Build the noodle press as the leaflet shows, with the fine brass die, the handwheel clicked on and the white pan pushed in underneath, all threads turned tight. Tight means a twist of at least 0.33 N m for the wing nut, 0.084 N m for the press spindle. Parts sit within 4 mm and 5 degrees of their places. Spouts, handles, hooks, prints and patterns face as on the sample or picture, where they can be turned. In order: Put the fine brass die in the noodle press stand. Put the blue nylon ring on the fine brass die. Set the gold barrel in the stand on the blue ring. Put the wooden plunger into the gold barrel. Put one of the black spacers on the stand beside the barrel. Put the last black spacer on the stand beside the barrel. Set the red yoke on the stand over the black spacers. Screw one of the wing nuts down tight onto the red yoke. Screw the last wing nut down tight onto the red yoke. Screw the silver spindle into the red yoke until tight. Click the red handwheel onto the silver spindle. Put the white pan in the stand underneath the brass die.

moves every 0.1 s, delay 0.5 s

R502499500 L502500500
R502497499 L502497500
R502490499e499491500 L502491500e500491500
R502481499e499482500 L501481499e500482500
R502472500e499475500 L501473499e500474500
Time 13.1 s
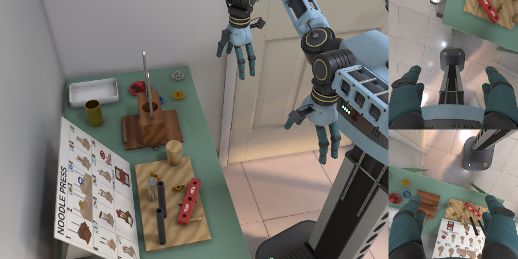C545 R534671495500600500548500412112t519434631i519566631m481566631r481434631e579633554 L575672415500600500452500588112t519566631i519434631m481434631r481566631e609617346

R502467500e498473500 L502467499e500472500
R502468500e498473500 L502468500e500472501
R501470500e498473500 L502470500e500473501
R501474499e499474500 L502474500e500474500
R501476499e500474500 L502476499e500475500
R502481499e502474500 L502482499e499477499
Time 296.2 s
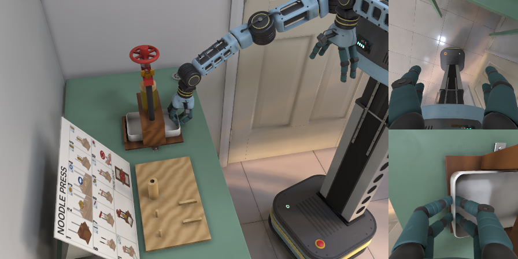C545 R486760525480598497404479484000t519494629i519506629m481507629r481494629e565675548 L606667488500600500451500587112t519566631i519434631m481434631r481566631e641611420

hold
R503498500e497498507 L502501500
Re493496516 L502504500e500505499
Re490496523 L501510500e500511499
Re489499525 L501515500e500517500
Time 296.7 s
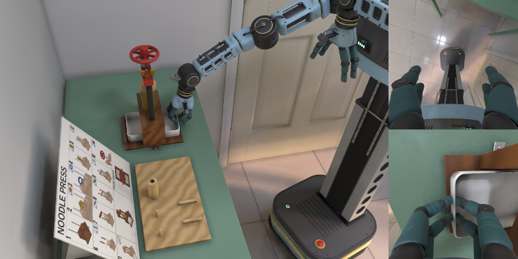C545 R486760525479598497404479484000t519494629i519506629m481507629r481494629e565675547 L606667488500600500451500587112t519566631i519434631m481434631r481566631e641611420

Re491502522 L502518500e500520500
Re493504518 L502519500e500521500
R502499500e495505513 L502517500e500519500
Re497506508 L502514499e500515500
L502508499e500509499
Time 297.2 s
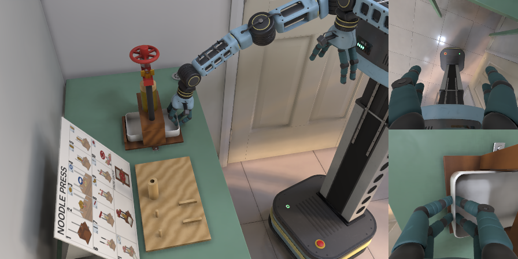C545 R486760525479598498404479484000t519494629i519506629m481507629r481494629e562674554 L606670488500600500451500587112t519566631i519434631m481434631r481566631e641614420

hold
hold
hold
R502500500
R501500500
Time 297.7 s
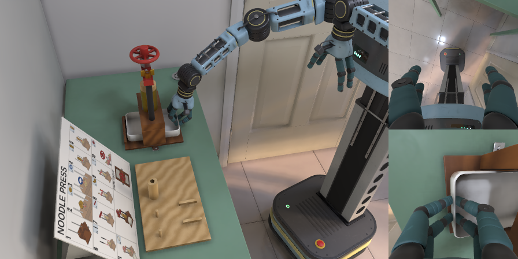C545 R486760525479598498404479484000t519494629i519506629m481507629r481494629e560675560 L606676488500600500451500587112t519566631i519434631m481434631r481566631e641620420

R499500499 L501500500
R498501499 L501500500
R498501499
R499501500
R500501500
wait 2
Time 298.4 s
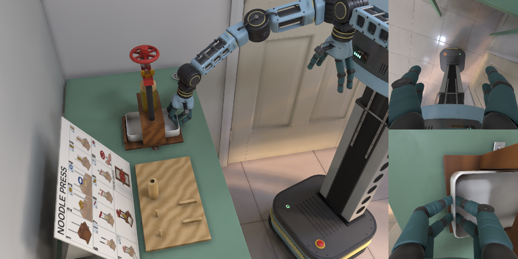C545 R486760525479598497404479484000t519494629i519506629m481507629r481494629e560676560 L606677488500600500451500587112t519566631i519434631m481434631r481566631e641621420

hold
Rt500513493i500478486m500477485r500523486
Rt500501500i500501500m500499500r500499500
Rt500501500i500500499m500500499r500500499
R501502500t500501500i500499500m500499500r500501500
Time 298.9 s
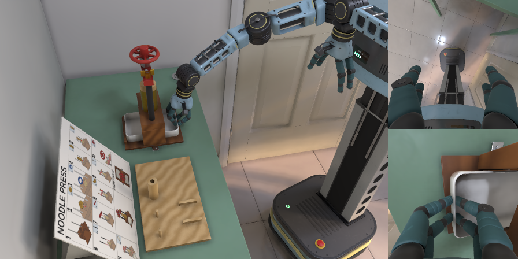C545 R485760525479598497404479483000t519494629i519506629m481507629r481494629e560677557 L606677488500600500451500587112t519566631i519434631m481434631r481566631e641621420

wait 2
Rt500502499m500497499
Ri500497499r500502499
Rt500501499i500498499r500501499
R502499500
R501498500t500499499i500500498m500500498r500499499
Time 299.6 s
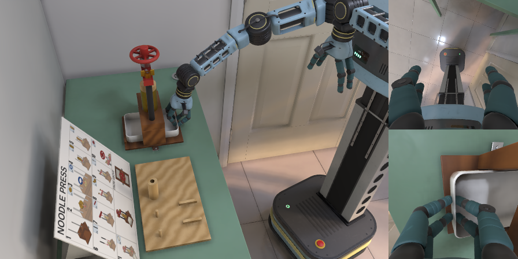C545 R485761525479598497404479483000t519492630i519508629m481509630r481492630e560677557 L606677488500600500451500587112t519566631i519434631m481434631r481566631e641621420

R501493500i500501498r500499499
R502488500t500499499i500502499r500498499
R503479501t500499499m500501499
R505472502t500496500i500505501m500505501r500495500
R511467502t500493502i500506502m500507502r500494502
R518464503t500491502i500510502m500510502r500490502
R526463505t500493502i500508502m500508502r500492502e499469538
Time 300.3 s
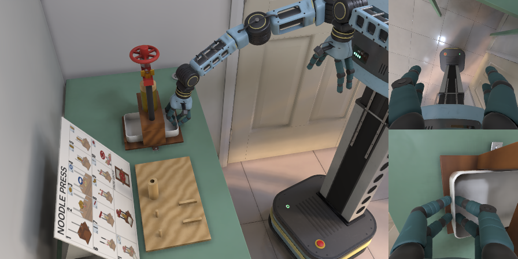C545 R485760525479598497404479484002t519490629i519509628m481509628r481491629e560677557 L606677488500600500451500587112t519566631i519434631m481434631r481566631e641621420

R532465506t500494501i500508501m500507501r500493501
R530472506t500496501i500505501r500495501
R523480504
R513488502
hold
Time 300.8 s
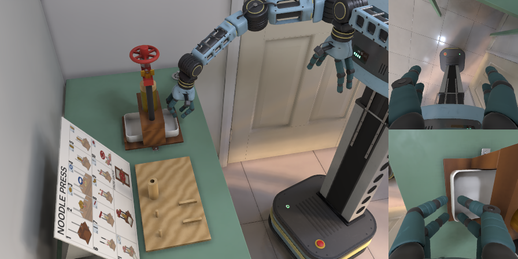C545 R488748525478598497404478484018t519482630i519517630m481517630r481483630e558669567 L606677488500600500451500587112t519566631i519434631m481434631r481566631e641621420

hold
hold
hold
hold
hold
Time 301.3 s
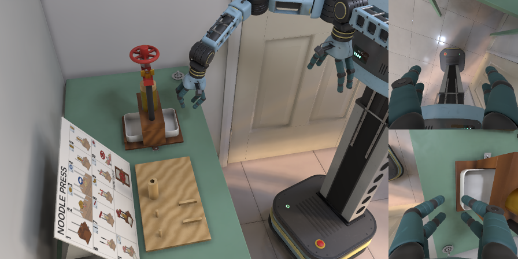C545 R497739527478598497404478484029t519477631i519523631m481522631r481477631e560660580 L606677488500600500451500587112t519566631i519434631m481434631r481566631e641621420

hold
hold
hold
hold
hold
hold
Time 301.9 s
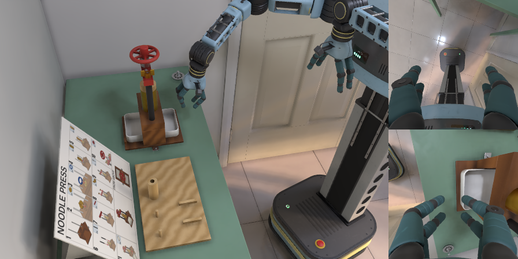C545 R497739527479598497404479484029t519477631i519523631m481523631r481477631e560659580 L606677488500600500451500587112t519566631i519434631m481434631r481566631e641621420

hold
hold
hold
hold
hold
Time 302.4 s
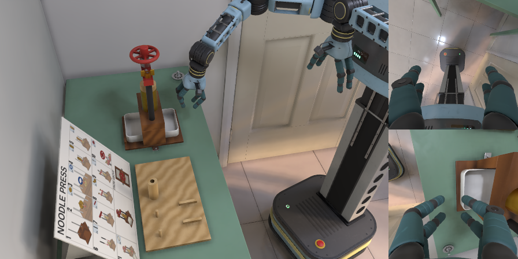C545 R497739527479598497404479484029t519477631i519523631m481523631r481477631e560659580 L606677488500600500451500587112t519566631i519434631m481434631r481566631e641621420

done
